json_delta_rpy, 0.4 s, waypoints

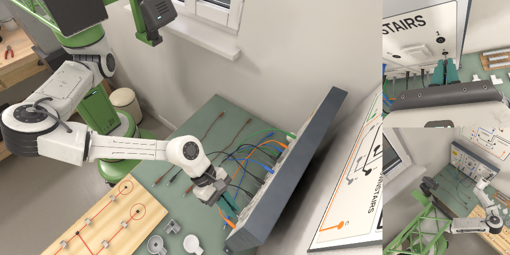R 989 -62 1109, 76 0 -65, -1 -100 0, 10. Base. Camera 994 -226 1691, -39 43 -81, 76 65 -2

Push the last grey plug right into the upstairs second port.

{"arm": {"position": {"x": 22.1, "y": 0.5, "z": -0.1}, "grip": 0.00}, "base": {"forward": -0.1, "left": 0.0, "turn_left": 0.0}}
